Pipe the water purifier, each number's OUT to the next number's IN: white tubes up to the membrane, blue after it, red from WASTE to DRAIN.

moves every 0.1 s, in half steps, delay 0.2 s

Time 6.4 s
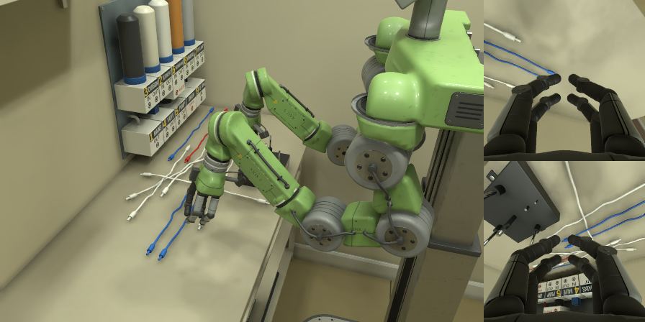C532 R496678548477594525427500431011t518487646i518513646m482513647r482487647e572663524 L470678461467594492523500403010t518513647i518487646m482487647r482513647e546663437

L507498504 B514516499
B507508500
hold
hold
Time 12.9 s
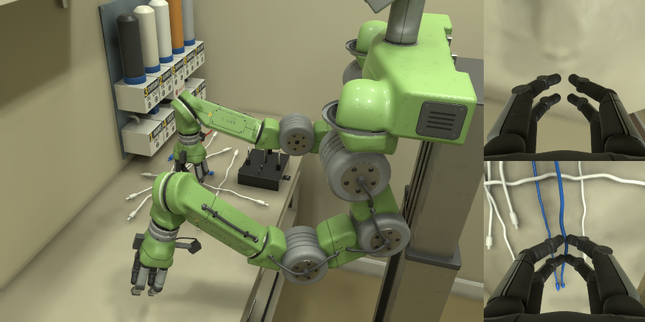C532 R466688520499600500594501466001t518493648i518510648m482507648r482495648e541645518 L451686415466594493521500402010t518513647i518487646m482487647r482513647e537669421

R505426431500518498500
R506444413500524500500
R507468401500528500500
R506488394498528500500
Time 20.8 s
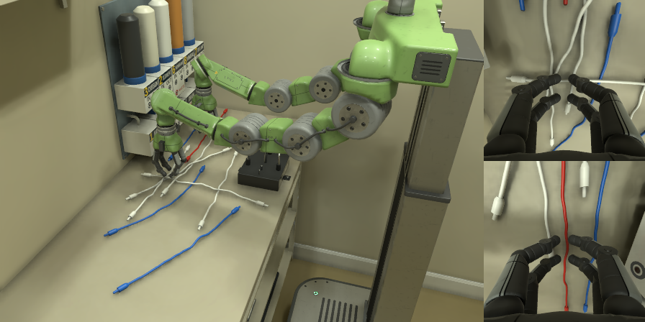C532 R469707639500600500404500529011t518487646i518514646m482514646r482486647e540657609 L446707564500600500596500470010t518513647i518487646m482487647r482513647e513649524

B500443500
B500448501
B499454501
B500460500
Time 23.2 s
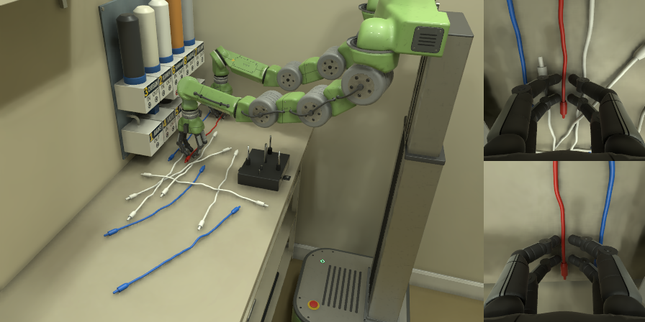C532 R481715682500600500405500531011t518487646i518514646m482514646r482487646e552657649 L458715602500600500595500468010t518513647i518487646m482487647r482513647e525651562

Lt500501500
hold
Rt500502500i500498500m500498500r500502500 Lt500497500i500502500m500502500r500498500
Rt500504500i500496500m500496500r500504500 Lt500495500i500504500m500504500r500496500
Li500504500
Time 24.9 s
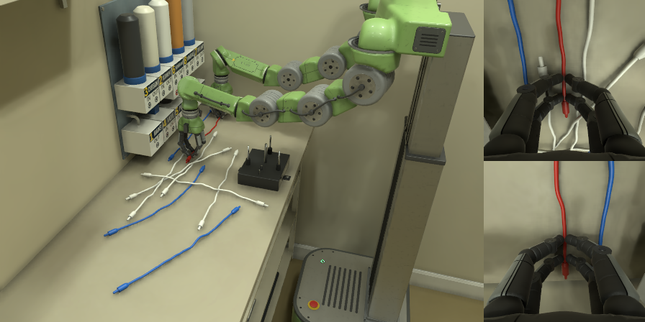C532 R481714682499600500405499531000t518493648i518509648m482509648r482492648e552657649 L457714602499600500595501468000t518507648i518491648m482492648r482509648e524651563

R519426488502502500500 L515426489500502500500
R539418477 L533420477500504500500
R563432464500504498500 L552434468500504500500
R580456454500506498500 L564456459500504500500
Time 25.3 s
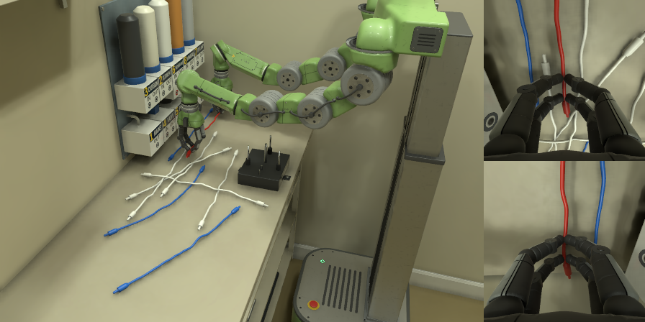C532 R483705681499600500405499532000t518493648i518507647m482509647r482492647e554659648 L459705601500600500594500467000t518507647i518491648m482492647r482509648e527651561

R582480453499506498500 L567480457499506498500
R577492456499506498500 L560492460499506498500
R577502456499506498500 L559504462499506498500
R583514451499506498500 L564516459499506498500
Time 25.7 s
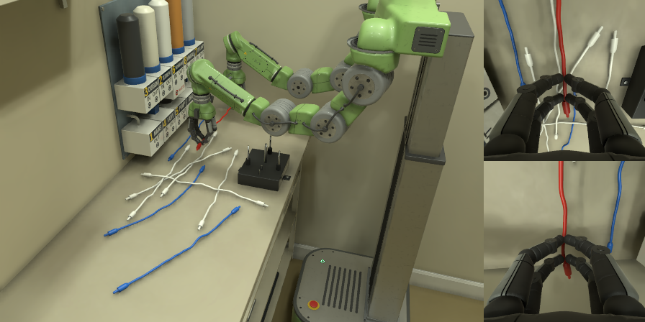C532 R499696672499600500406499535000t518493648i518507647m482509647r482492647e567663642 L472696593499600501593501464000t518507647i518491648m482492647r482509648e537657555

R578534454499506498500e576518462 L562536460499506498500
R563560464e564530469 L550560467
R538574479500502498500e542536480 L532574479498502500500e536526478
R515576489500502498500e523536489 L513576491e524516486
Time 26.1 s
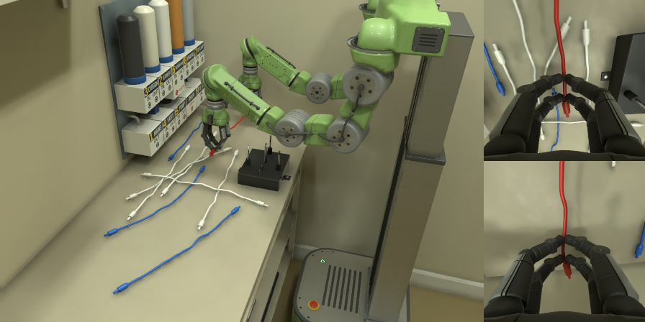C532 R513700664499600500408499539000t518493648i518507647m482509647r482492647e580665636 L482700587499600501592501460000t518506647i518491648m482492647r482509648e546663550

R502552499 L500552498
R502528499 L502530499
hold
Li500553451
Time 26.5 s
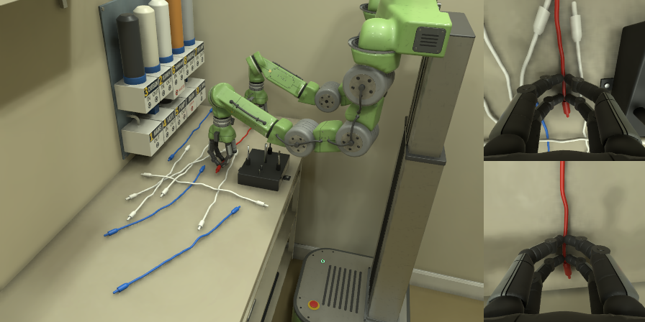C532 R517714661500600500408500540000t518493648i518507647m482509647r482492647e586672632 L486715584500600500591500459000t518507647i518491648m482492647r482509648e552668546

L502500499
hold
Rt501540468i500449452m500448452r500551452 Lt500461469i500552452m500551453r500449453
Rt501530479i500460469m500458469r500541469 Lt500471480i500542469m500540469r500459469
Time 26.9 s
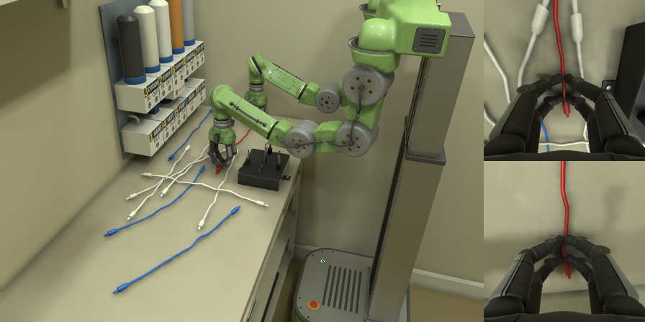C532 R518714661500600500408500540000t518493648i518507647m482509647r482492647e586672632 L486714584500600500591500459000t518506647i518491648m482492647r482509648e552669546

Rt501509493i500485490m500484490r500515490 Lt500491493i500517490m500515490r500484490
Rt500495499i500504499m500503499r500496499 Lt500505499i500498499m500496499r500503499
Rt500494499i500507499m500505499r500494499 Lt500506499i500495499m500494499r500505499
Rt500493501i500508501m500505500r500494500 Lt500506500i500494500m500494500r500505500
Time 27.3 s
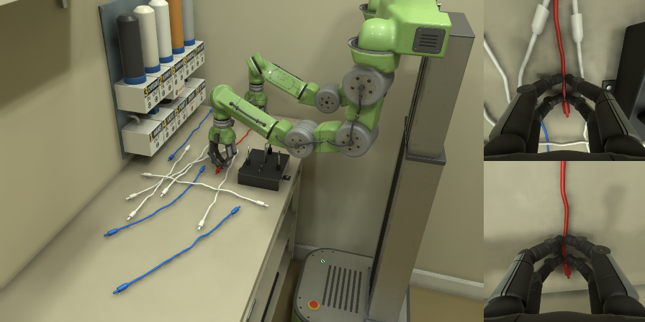C532 R518715661500600500408500540000t518492647i518507646m482509647r482491647e586672632 L486715584500600500591500459001t518508647i518491647m482491647r482509647e552669546

Rt500496500i500507500m500505500 Lm500496500
Rt500499500i500502500m500501500r500499500 Lt500501500i500499500m500499500r500501500
R501492496t500501500 L502492500
R495474486r500501500 L507474512t500499500
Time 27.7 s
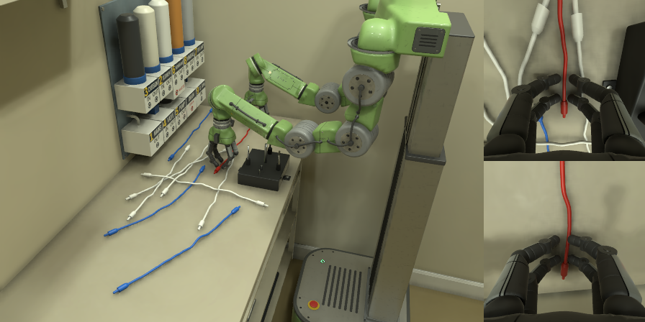C532 R518715661500600500408500540012t518486647i518514646m482514646r482486646e586672632 L486715584500600500591500459012t518514646i518486646m482486646r482514646e552669546

R487454480 L509454523502500500500
R470444488502496507500 L496442532505496505500
R451444506505492512500 L475444535505492512500
R434464533507492514500 L452462533507492514500
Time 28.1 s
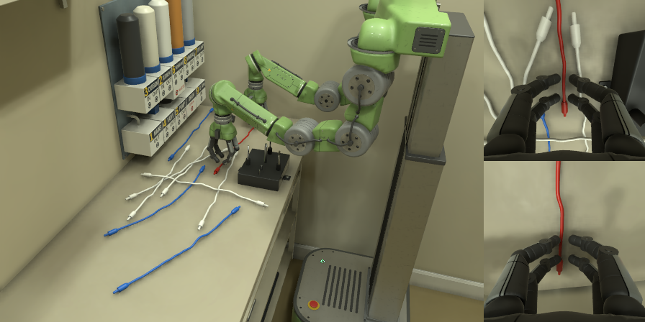C532 R515708659499600501408499540012t518487647i518514646m482514646r482486646e584668632 L487708587499600501591501460011t518514646i518486646m482486646r482514646e551665548

R425486551506492516500 L435486529506492516500
R423504561506492518500 L430504525506490516500
R429512558504492516500 L434514524506490516500
R442514549505494514500 L446516519505492514500
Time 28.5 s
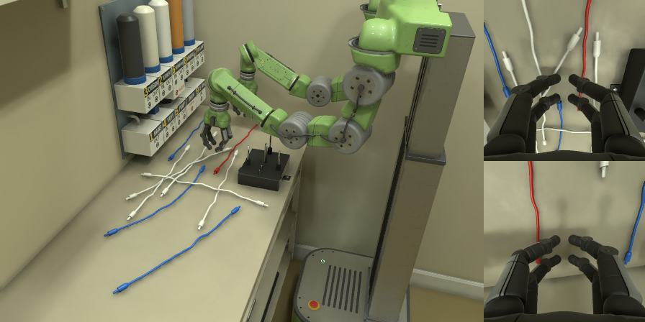C532 R501702666489599504407488534012t518487647i518514646m482514646r482486646e574667637 L476702594489599504593512466011t518513646i518486646m482486646r482514646e544664553

R458514537505496514500 L462514511503494511500
R479508519 L481508503
hold
hold
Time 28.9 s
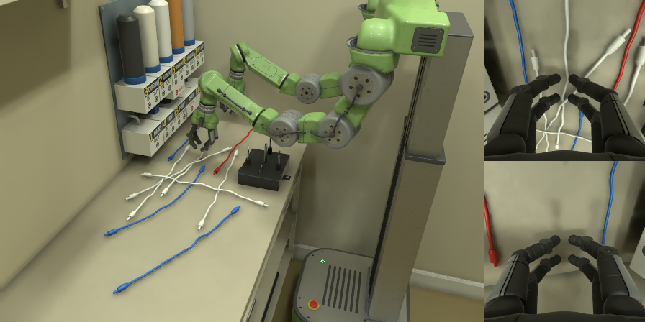C532 R489706676481598506407480529012t518487647i518514646m482514646r482486646e568667641 L465706598481598506594520471011t518513646i518486646m482486646r482514646e540664555

hold
hold
hold
R503500497
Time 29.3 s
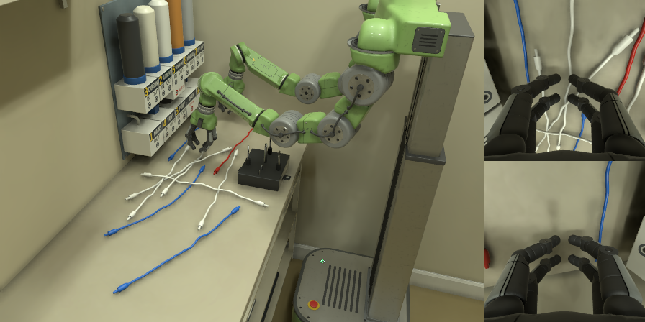C532 R489706676480598507407479529012t518487647i518514646m482514646r482486646e569667641 L465706598480598506593521471011t518513646i518486646m482486646r482514646e541664555

R505498497 L502500500
hold
hold
hold
Lt500489497i500488500m500488500r500489496
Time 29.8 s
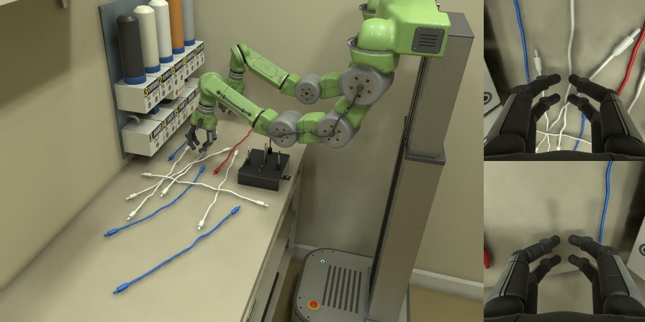C532 R489706676480598507407479529012t518487647i518514646m482514646r482486646e569668641 L465706599480598506593521471011t518513646i518486646m482486646r482514646e541664555

Lt500470483i500483502m500483502r500479490
Lt500464471i500476504m500476504r500480490
Lt500470468i500476502m500476502r500481488
Lt500485478i500476500m500476500r500484487
Lt500494489i500478498m500478498r500488488
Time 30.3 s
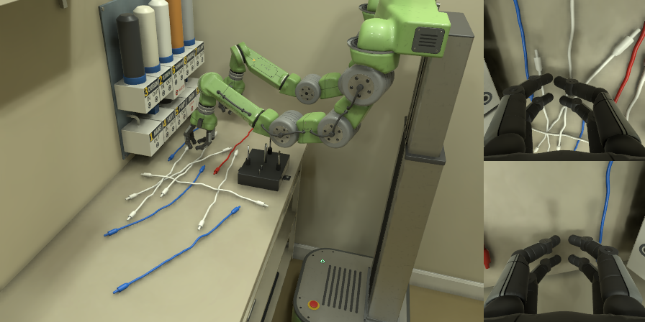C532 R489706676480598507407479529012t518487647i518514646m482514646r482486646e569668641 L465706599480598506593521471000t518485630i518470649m482470649r482497639e541664555

Lt500500494i500483499m500484499r500493491
Lt500500496i500488499m500488499r500496492
Lt500501494i500491499m500491499r500497492
Li500492499m500492499r500498492
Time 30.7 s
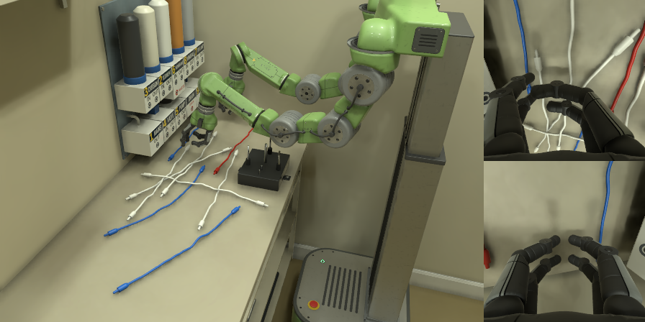C532 R489706676480598507407479529012t518487647i518514646m482514646r482486646e569668641 L465706599480598506593521471013t518470607i518441649m482441649r482480623e541664555

Li500492499m500492499r500498492
Li500493499m500493499r500499493
Rt500511498i500510501m500511501r500509498 Li500494499m500494499r500499493
Rt500529483i500517502m500516502r500521490 Lr500500493
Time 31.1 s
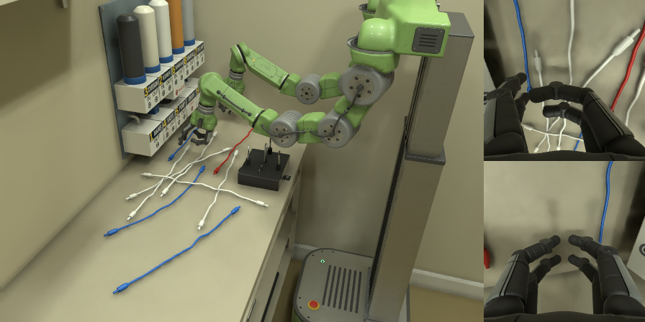C532 R489706676480598507407479529012t518487647i518514646m482514646r482486646e569668641 L465706599480598506593521471025t518471601i518430647m482430647r482478613e541664555

Rt500536471i500524504m500524504r500521490 Lm500499500r500500493
Rt500530468i500524502m500524502r500519488 Lr500501493
Rt500515478i500524500m500524500r500515488 Lt500500499r500501493
Rt500506488i500522498m500523498r500511489 Lr500501494
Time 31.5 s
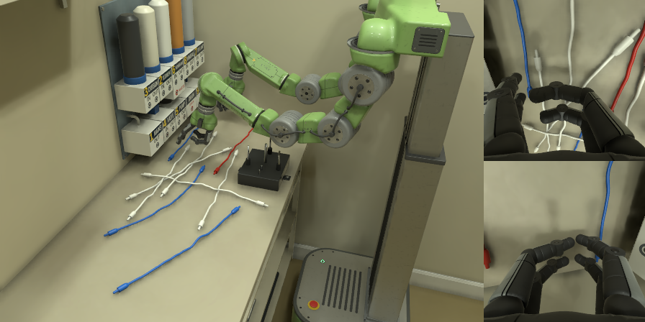C532 R489706676480598507407479529000t518520625i518534649m482533650r482506638e569667641 L465706599480598506593521471029t518471601i518426646m482426647r482477604e541664555

Rt500500493i500517499m500518499r500507491 Lt500501499
Ri500512499m500513499r500504492
Rt500499494i500509499m500510499r500503492
Ri500508499m500509498r500502492 Lt500500499
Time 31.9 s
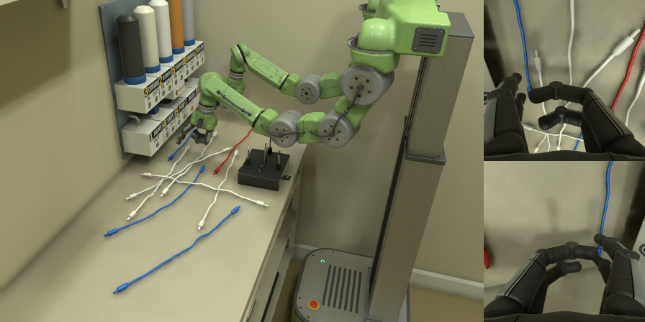C532 R489706676480598507407479529012t518530607i518557649m482557649r482519626e569667641 L465706599480598506593521471030t518472601i518426646m482426647r482478598e541664555

Ri500508499m500509498r500502492
Ri500507499m500507499r500501492
Ri500506499r500501492
Rm500502500r500501493
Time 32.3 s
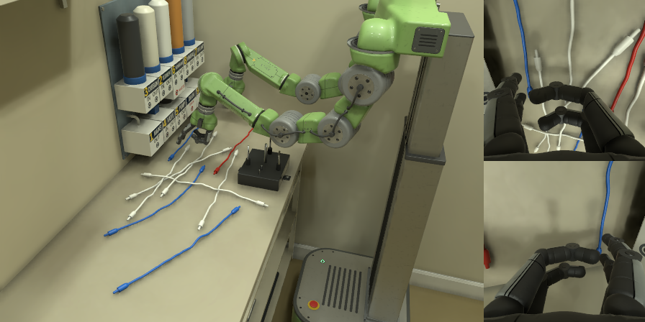C532 R489706676480598507407479529025t518529601i518570647m482571647r482522615e569668641 L465706599480598506593521471030t518472600i518426646m482426647r482478597e541664555

Rr500500493
Rr500500493
Rt500500499r500499493
Rr500499494
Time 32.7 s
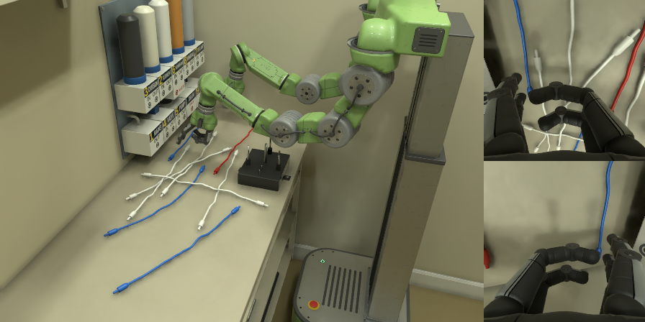C532 R489706676480598507407479529030t518529601i518574646m482574647r482523605e569668641 L465706599480598506593521471030t518472599i518426646m482426647r482478597e541664555

Rt500499499r500499496
hold
hold
Rt500500499 L498534500
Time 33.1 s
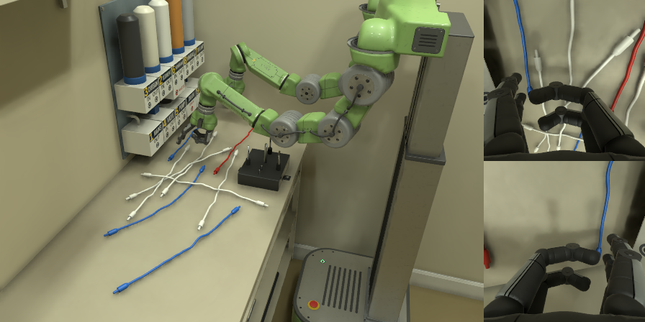C532 R489706676480598507407479529030t518528600i518574646m482574647r482522598e569668641 L465706599480598506593521471030t518472599i518426646m482426647r482478597e541664555

L494568499
L496568499
R500498498 L500542498
L514520495
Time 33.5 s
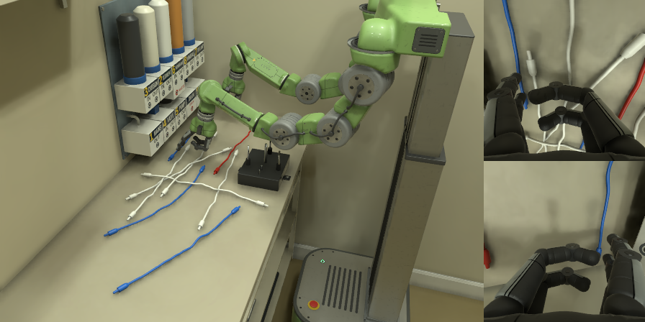C532 R489706676480598507407479529031t518528599i518574646m482574647r482522598e569668641 L464716599481598506594520471030t518472599i518426646m482426647r482478597e541667555

L527506490
L543500486i500501500
L550498482
L534494488
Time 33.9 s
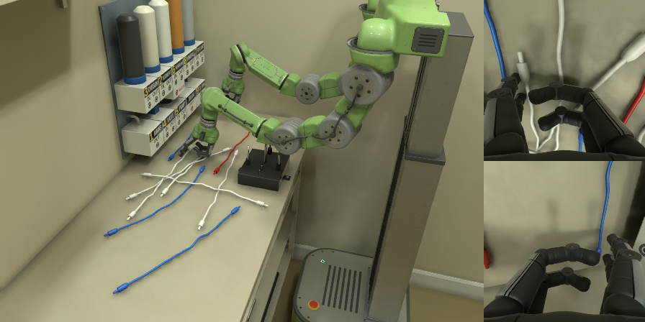C532 R489706676480598507407479529031t518528599i518574646m482574647r482522598e569667641 L468719597480598506593521471030t518472599i518426646m482426647r482478597e545671552

L505486497
L469480509
R496504499 L444476517
R478528507 L437478519
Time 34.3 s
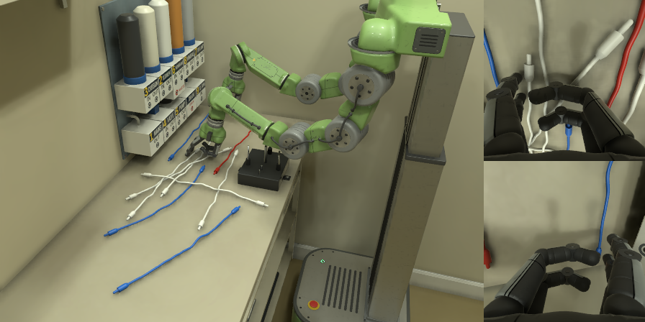C532 R489706676480598507407479529031t518528599i518574646m482574647r482522598e569667641 L471717596480598506593521471029t518472599i518427647m482426647r482478597e548673551

R460550512 L442484516
R460548510 L458500512
R474532506 L471514507
R489522501 L489524501
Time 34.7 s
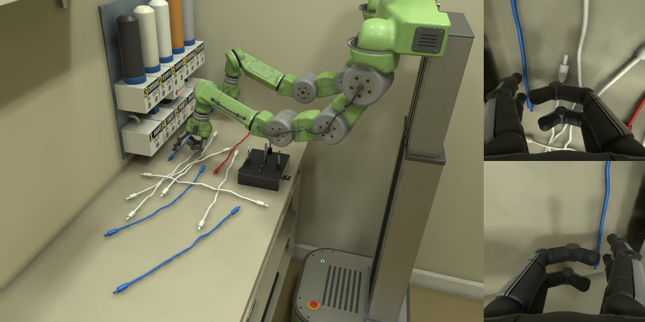C532 R482714678481598506407480529030t518528599i518574646m482574647r482521598e564667643 L458714601481598506594520471029t518472599i518427647m482426647r482478597e536663557

R500520498 L500522498
R514514493 L514514493
R527506490 L527504490
R545500485 L547500485
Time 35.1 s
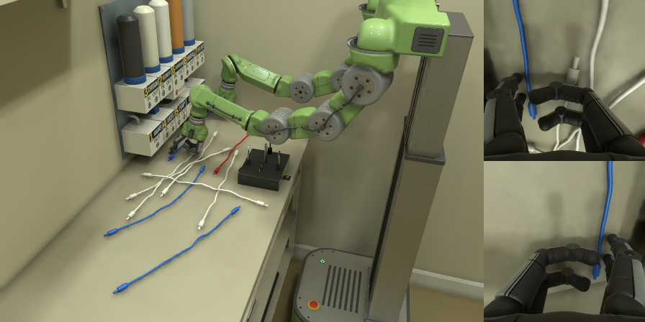C532 R481718678480598507407479529030t518528599i518574646m482574647r482521598e564667643 L456719601481598506594520471029t518472599i518427647m482426647r482478597e535663557

R558498482 L561500480
R543494486e530510489 L543496484e526522488
R516486494e507498498 L516486494e507494496
R498466500 L498466500
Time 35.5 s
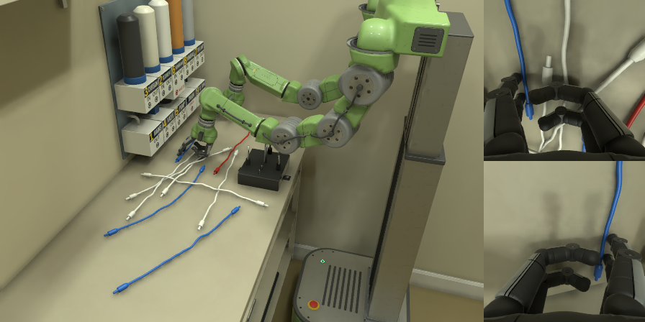C532 R491718675479598507407478529031t518528599i518574646m482574647r482521598e573673640 L466719598480598506593521471030t518472599i518426646m482426647r482478597e544671553

R493452502 L496454501
R496460501 L496460501
hold
L505496497
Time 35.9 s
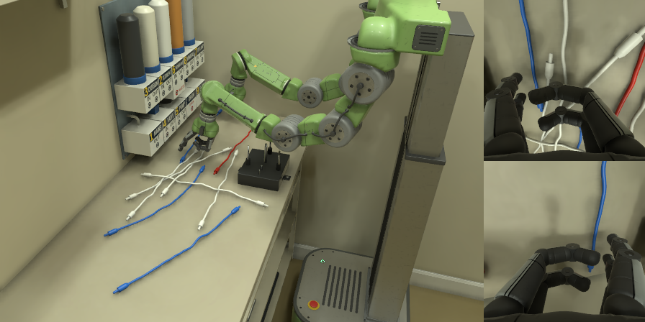C532 R490711676480598507407479529031t518528599i518574646m482574647r482521598e571670641 L465711598480598506593521471030t518472599i518426646m482426647r482478597e542667554

hold
R502498499 Lt500503507i500504500m500502499r500501509
Lt500514523i500511503m500508502r500506513
Lt500520530i500525506m500525506r500509516
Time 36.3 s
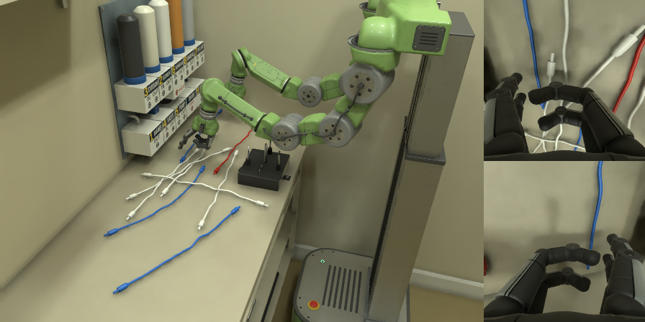C532 R490711676480598507407479529031t518528599i518574646m482574647r482521598e571670641 L466711598480598506593521471029t518473601i518428647m482427647r482478599e542667554

Lt500521523i500525505m500525505r500511515
Lt500521515i500525503m500525503r500513514
Lt500514508i500525500m500525500r500512512
Lt500508505i500525498m500525499r500509510
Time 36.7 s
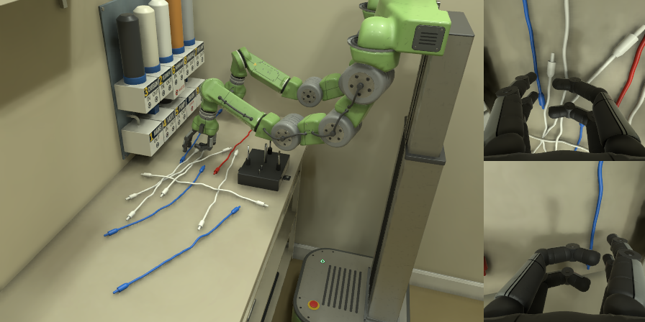C532 R490711676480598507407479529031t518528599i518574646m482574647r482521598e571670641 L466711598480598506593521471026t518497632i518454652m482453652r482490619e542667554

Li500520497m500522497r500506508
Lt500504505i500514496m500515496r500505507
Lt500510509i500509496m500510496r500504507
Lr500504506
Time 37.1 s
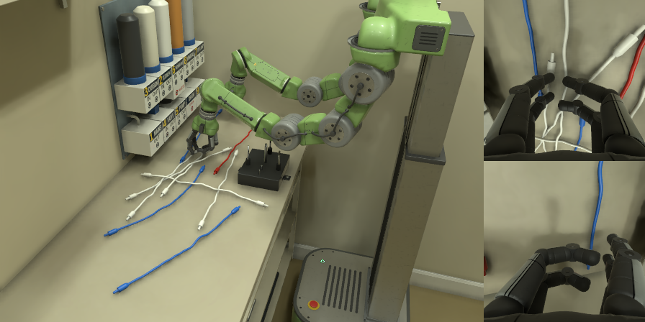C532 R490711676480598507407479529031t518528599i518574646m482574647r482521598e571670641 L466711598480598506593521471010t518505638i518479650m482478650r482499629e542667554

Lr500505506
Lr500505506
Rt500497507i500497499m500498499r500499509 Lr500505506
Rt500486523i500491502m500492502r500494513 Lr500505505
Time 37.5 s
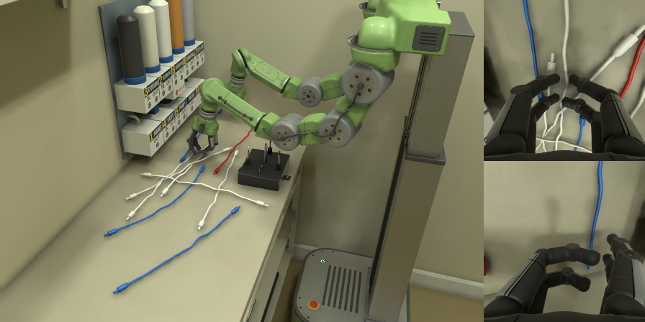C532 R490711676480598507407479529031t518528599i518574646m482574647r482521598e571670641 L466711598480598506593521471013t519514646i518485647m482485647r482505638e542667554

Rt500480529i500475506m500475506r500491515 Lr500506505
Rt500479523i500475505m500475505r500489515 Lr500506504
Rt500479515i500475503m500475503r500487514 Lr500504503
Rt500486508i500475500m500475500r500488512
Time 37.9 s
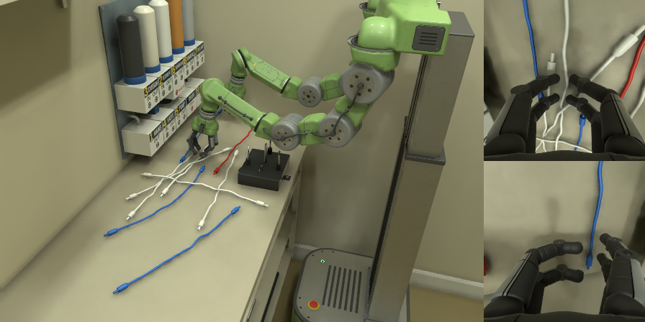C532 R490711676480598507407479529029t518509628i518554651m482554651r482514614e571670641 L466711598480598506593521471013t519514646i518485647m482485647r482513645e542667554

Rt500492505i500476499m500475499r500491510
Ri500478497m500478497r500494508
Rt500496505i500484496m500485496r500496507
Rt500491509i500490496m500490496r500496507
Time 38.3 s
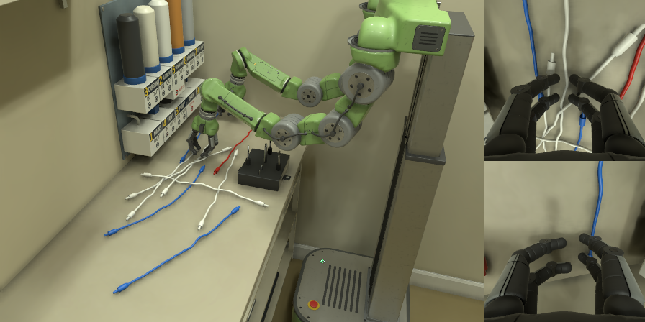C532 R490711676480598507407479529016t518496637i518528651m482528651r482502627e571670641 L466711598480598506593521471013t519514646i518485647m482485647r482515647e542667554

Rt500491508r500496506
Rr500495506
Rr500495506
R499496498t500501501i500498500m500498500r500486510 L498496500m500501500
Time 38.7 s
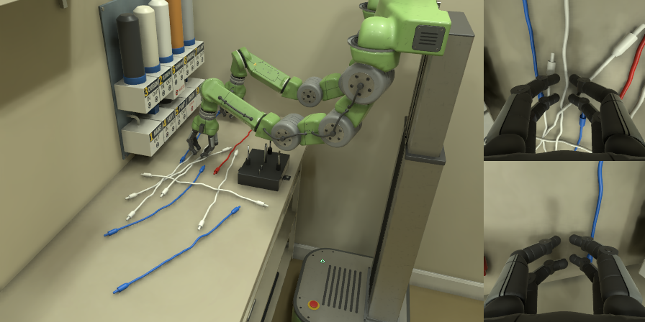C532 R490711676480598507407479529013t518487646i518515647m482516647r482497636e571670641 L466711598480598506593521471013t519514646i518485647m482485647r482515647e542667554

R480488489499502496500r500490508 L486488505499498496500t500496499i500507498m500507498r500494498
R457480481496504491500r500495505 L472478511498496491500t500499500i500501500m500501500r500499500
R435472471495508486500 L457472516497494487500
R424466468495510486500 L450474518498492485500
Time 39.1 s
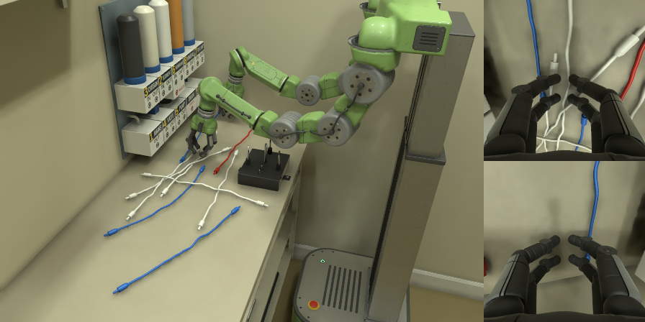C532 R486709674483598506407482531011t518487647i518514647m482514647r482485646e566666641 L463709599483598505594518472007t519512646i518489646m482489646r482512646e538663556

R430466468495508488500r500501500 L452486517497492487500m500499500
R447472474496506491500 L465498514498494491500
R473480485499504496500 L484502506499496496500
R494488492500502500500
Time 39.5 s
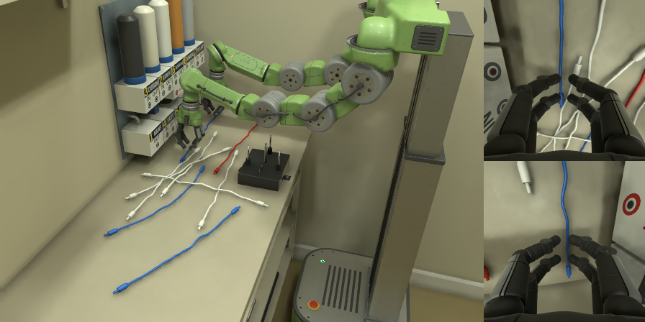C532 R472703668493600503407493537011t518487647i518513647m482514647r482486647e549651642 L453707603493600502597507477010t519513646i518487647m482487647r482513646e525648562

hold
hold
hold
hold
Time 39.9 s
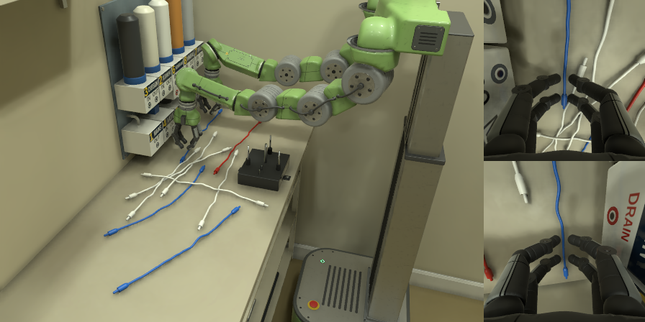C532 R471702667494600503408493538011t518487647i518513647m482514647r482486647e548649642 L453707603493600502597507478011t519513646i518487647m482487647r482513646e524646563

R500500500 L502498499
R502500500
hold
hold
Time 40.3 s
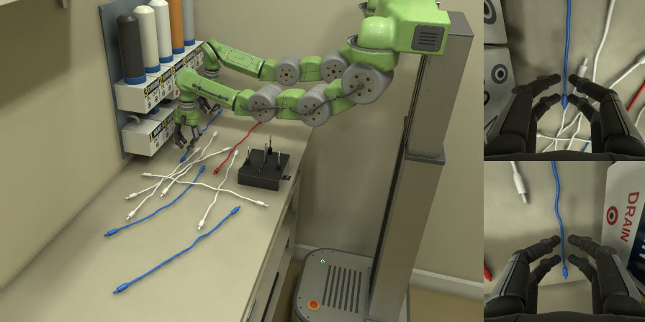C532 R470702667493600503408493538011t518487647i518513647m482514647r482486647e548649642 L453707604493600502597507478011t519513646i518487647m482487647r482513646e524646563

R502498499
hold
R507504512500498500500 L501510494500498500500
R517516537500496500500 L497532489500496500500
R526526558500494500500 L497542489500496500500
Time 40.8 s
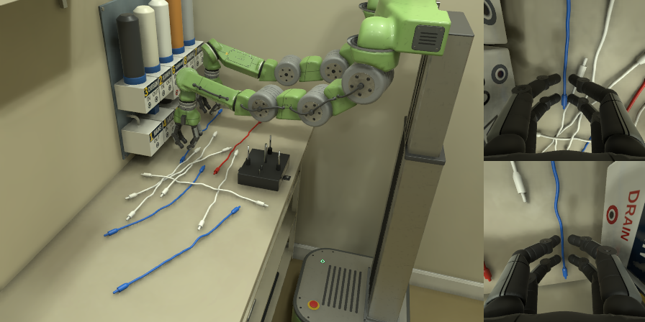C532 R470702668493600503408493538011t518487647i518513647m482514647r482486647e548649642 L453707604493600502597507478011t519513646i518487647m482487647r482513646e524646563

R529530565500492500500 L500536494
R523530549500494500500 L503522497
R513530522 L503508497
R505532503
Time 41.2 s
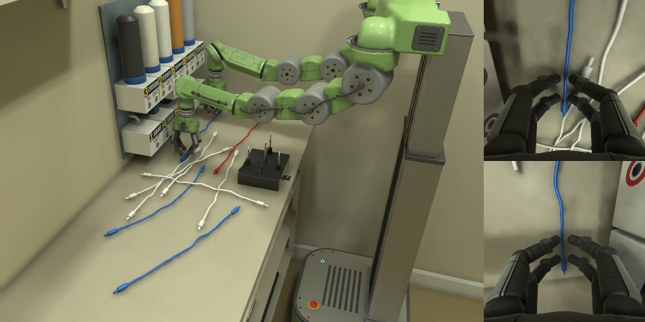C532 R474707678494600503406493534011t518487647i518513647m482514647r482486647e550651647 L452714602494600501598507480011t519513646i518487647m482487647r482513646e523647563

R500530498
R500522498
Lr500500501
hold
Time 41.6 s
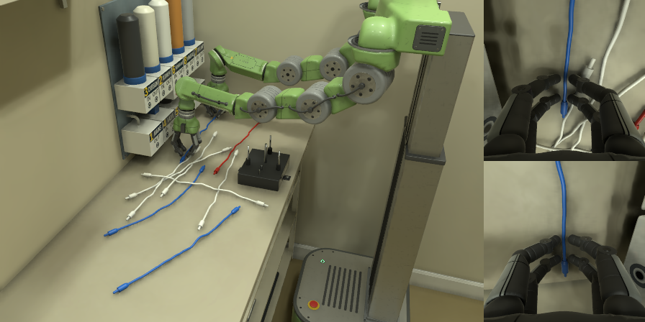C532 R476714681494600502406493533010t518487647i518513647m482514647r482486647e551652649 L452714602493600501598507480011t519513646i518487647m482487647r482513646e523647563

Rt501499500
Rt501498500
Rt500504500i500495499m500494499r500504500 Lt500495500i500505500m500505500r500496501
Ri500495500
Ri500495500m500494500r500504501 Lt500495500i500505500m500505500r500495500
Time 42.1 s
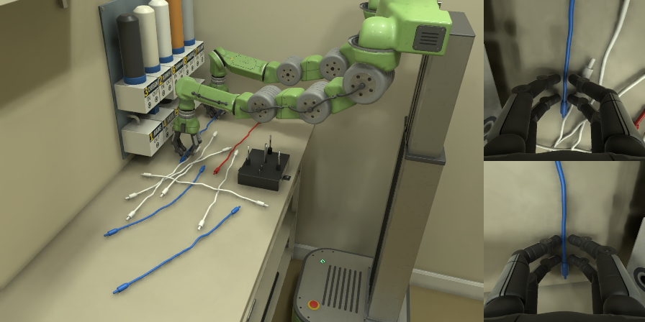C532 R476715681493600502406493533008t519488646i518512647m482512647r482488646e551652649 L452714602493600501598507480009t519512646i518487647m482487647r482513646e523647563

Rt500504500i500495500m500495500r500504500 Lt500495500i500505500m500505500r500500499
Rt500504500i500495500m500495500r500505500 Lt500495500i500505500m500505500
Rt500505500i500494500m500493500r500506500 Lt500495500i500506500m500506500r500501500
Rt500506499i500493499m500493499r500507499 Lt500494499i500507499m500506499
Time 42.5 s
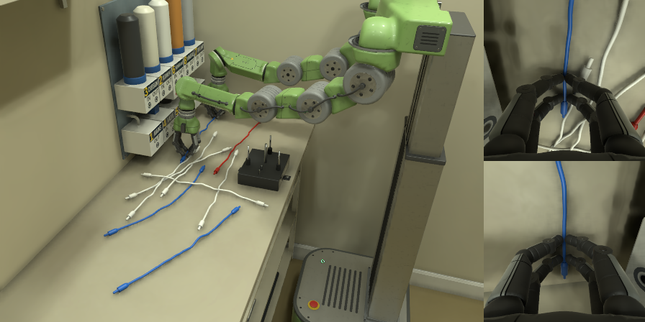C532 R476714681493600503406493533001t518492647i518509647m482509647r482490647e551652649 L452714602493600501598507480000t519507647i518492647m482493647r482512646e523647563

Rt500507499i500492498m500497498r500505499 Lt500496498i500505498m500503499r500499500
Rt500511495i500483492m500483492r500516493 Lt500481490i500526485m500524486r500477489
Rt500526484i500463475m500462475r500537477 Lt500467478i500544466m500541468r500459473
Rt500538471i500449454m500448455r500550457 Lt500459467i500552448m500549451r500450457
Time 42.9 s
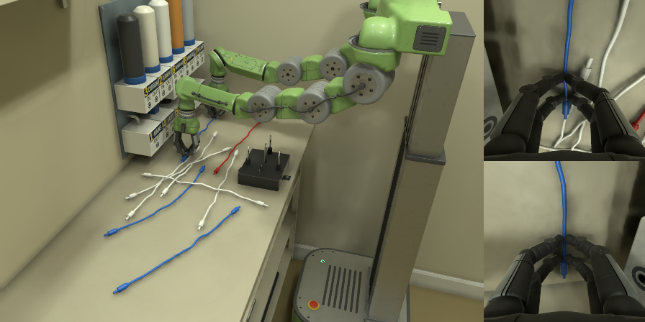C532 R476714681493600503406493533000t518493648i518508649m482508648r482490648e551652649 L452714602493600501598507480000t518506648i518493648m482496647r482512646e523647563

Rt500541467i500447448m500446448r500553450 Lt500461468i500551449
R505492495502494500500t500540468 L504490499500504502500m500548452
R511466490504486499500r500552451 L512462501498514501500r500452458
R525440482511470499500 L533432508491532504500
